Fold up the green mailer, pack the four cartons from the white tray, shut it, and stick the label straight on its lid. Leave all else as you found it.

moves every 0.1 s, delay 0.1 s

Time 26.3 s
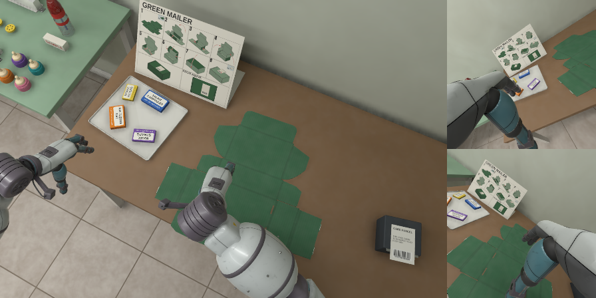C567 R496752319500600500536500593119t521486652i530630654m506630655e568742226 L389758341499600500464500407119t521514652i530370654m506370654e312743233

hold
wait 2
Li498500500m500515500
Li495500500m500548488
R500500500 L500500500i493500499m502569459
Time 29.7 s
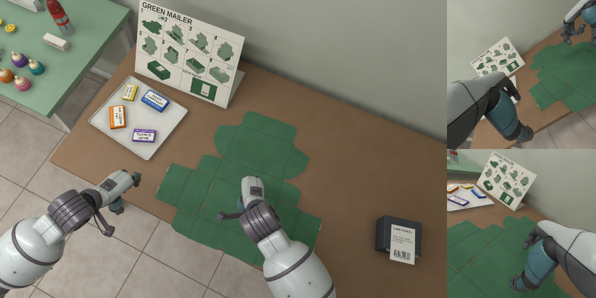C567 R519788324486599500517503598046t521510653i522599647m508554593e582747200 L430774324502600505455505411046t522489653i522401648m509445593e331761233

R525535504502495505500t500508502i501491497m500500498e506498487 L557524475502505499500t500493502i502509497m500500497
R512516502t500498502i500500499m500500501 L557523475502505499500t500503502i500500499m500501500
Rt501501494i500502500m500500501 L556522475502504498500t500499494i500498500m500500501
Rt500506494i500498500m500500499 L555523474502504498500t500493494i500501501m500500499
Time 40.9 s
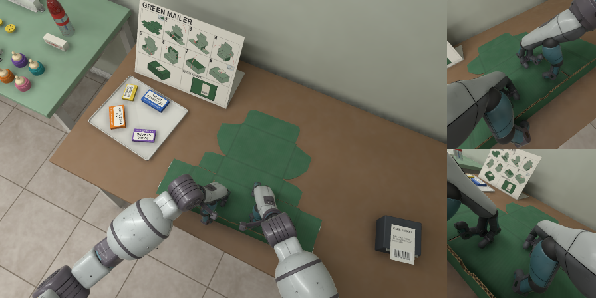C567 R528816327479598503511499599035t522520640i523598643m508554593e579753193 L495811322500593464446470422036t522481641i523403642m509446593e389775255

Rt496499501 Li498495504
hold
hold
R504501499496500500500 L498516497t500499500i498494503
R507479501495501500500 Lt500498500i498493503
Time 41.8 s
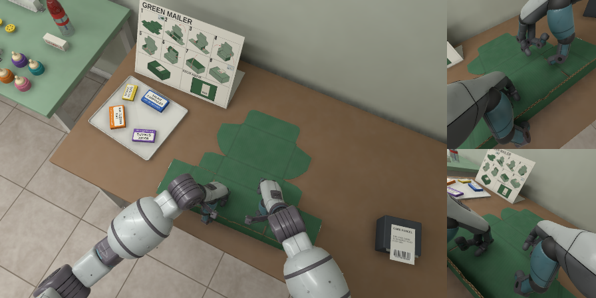C567 R533797325479598499513503599036t521519642i523596644m508554593e586745193 L495811322500593464446470422036t522481642i523404644m509446593e389775255

R514471473503495500500 L497516496
R509485473507490499500 L497517496i498490503
R504497472511485499500 L497518496
R502502474513482498500 Li498489503
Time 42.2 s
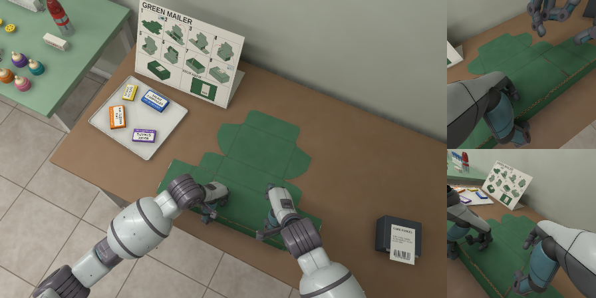C567 R537786314481598507501493600037t522519642i523597644m508554593e595738180 L495811322500593464446470422036t522482642i523405644m509446593e389775254

R501506474514481498500 L497518496
R501507475515481499500 Lt501499499i498488502
R501507474515480499500
R501507475515481499500 Li498487502
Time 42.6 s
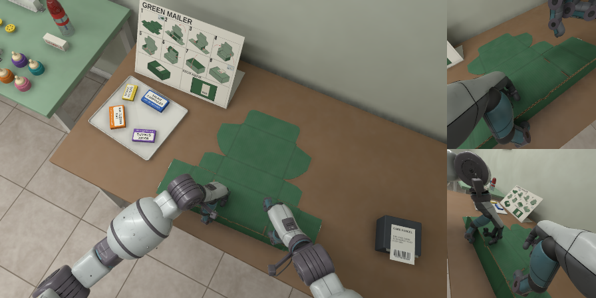C567 R538787304481596522475473593037t522519642i523597644m508554593e601731165 L495811322500593464446470421036t523481641i523404643m509446593e389775254

R501506479513483499500 Lt500499500
R500505483510486500500e517467492 Li498487502
R501504486509488500500e517466498
R502510488508490500500e510479497 Li498487503
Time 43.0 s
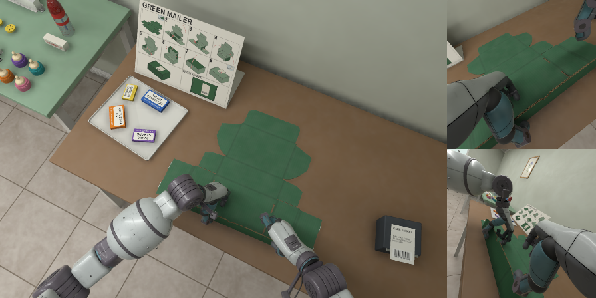C567 R538787297477591534456459580037t522519642i523597644m508554593e608719160 L495811322500593464446470422036t523481641i523404643m509446593e389775254

R502519491506492500500e499503493
R501528494504493500500 Li497486503
R501538497502496500500 Lt499500501
R503543502 L498516497
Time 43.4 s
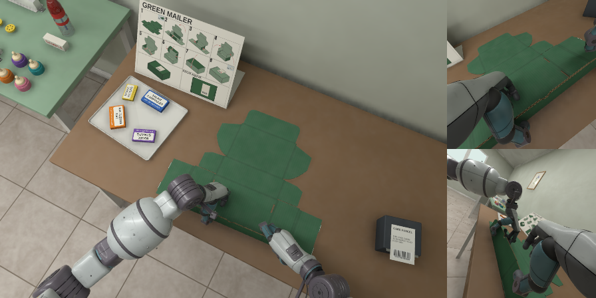C567 R538796294474589538449454573037t522519642i523597644m508554593e606724157 L495811322500593464446470422036t523481642i523403643m509446593e389775254

R506537509 Li497485504
R509525515500500500500
R512513521500498500500
R510506526500496500500 L498516497t500498500
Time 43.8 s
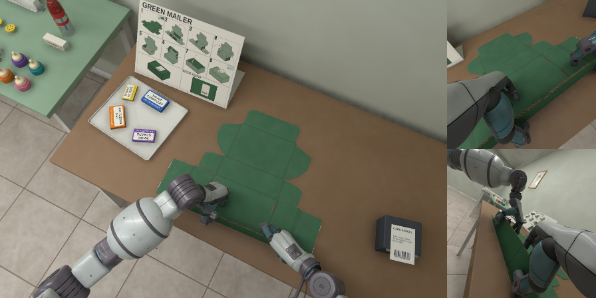C567 R541806298473589538449454572037t522519642i523597644m508554593e600733157 L495811322500593464446470421037t522482642i523404643m509446593e389775254

R506502534500494500500 Li497484503
R499501538499492500500 Lt500498500
R487500538497489501500
R476499533496486501500
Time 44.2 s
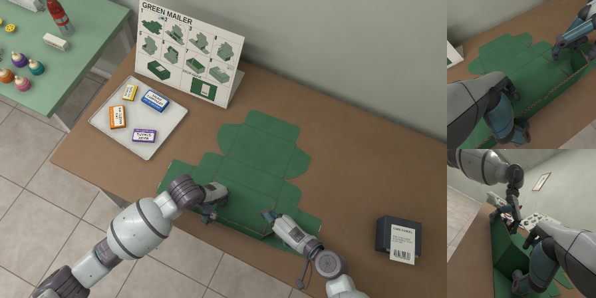C567 R541806310469589535442453567037t523518642i523597644m508554593e595740168 L495811322500594465446470421036t522481642i523403643m509446593e389775254

R467497524495484502500t499501500e487504546 Lt500498499
R463496514494484502500t499501500e489501541 Li497483502
R458495503493483503500e491500534
R462499493492484502500t501502500e493500525 L500515496
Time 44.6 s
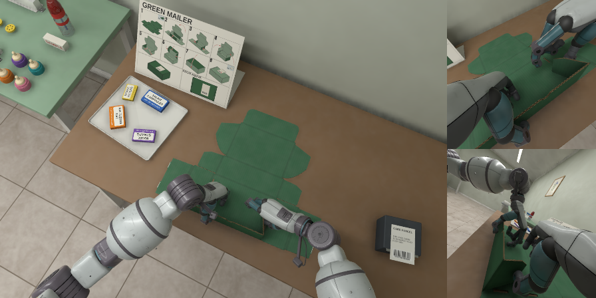C567 R526804317460590519428456555037t522518642i523597644m508554593e589743189 L494811322500594465446471421035t522480641i523403643m509446593e389775254

R472496487493486502500e498497516 L499515496t500500501
R482497487495490502500e499496509 Li497484503
R492499491497494501500e500498504
R501502500499500500500t501501499
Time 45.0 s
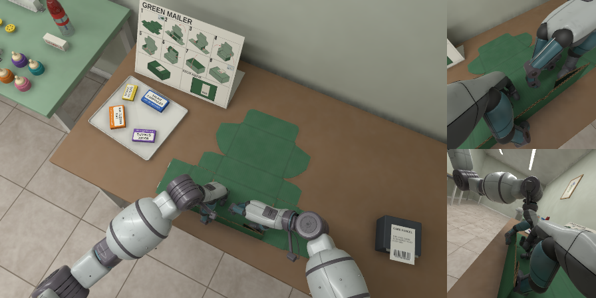C567 R517802311457590507422458546037t522519642i523597644m508554593e588742193 L494811322500594465446470421037t522481642i522402643m509446593e388775254

R514506511502507500500 Lt500499500
R526508518505513500500
R534508515507516499500t501500500
R538508508507516498500e508500473
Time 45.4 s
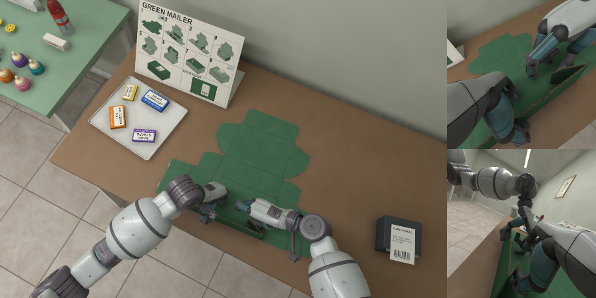C567 R525804317459589518428456554036t523520641i523597644m508554593e589743189 L494811322500594465446470421037t522481642i523402643m509446593e388775254

R539506497506516497500t501499501 L500515496
R538501493504515497500t500499501
R535496496501511496500t500499500
R534493508498507494500
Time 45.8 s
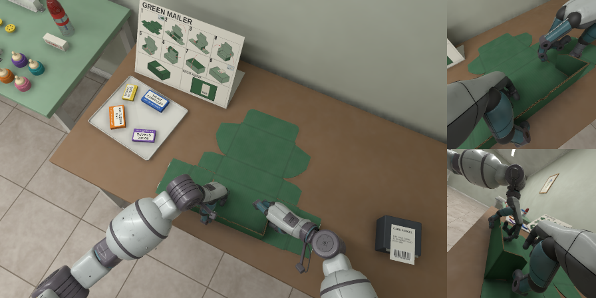C567 R540804315468590530438456565037t523519642i523597644m508554593e594740178 L494811322500594465446470421037t522481642i522402643m509446593e388775254

R534498525494504492500e509479525 L500515497t499499499
R533506538490502490500e503480544
R534509544489501489500e496482555 Li498486503
R530510539489500490500e493486550
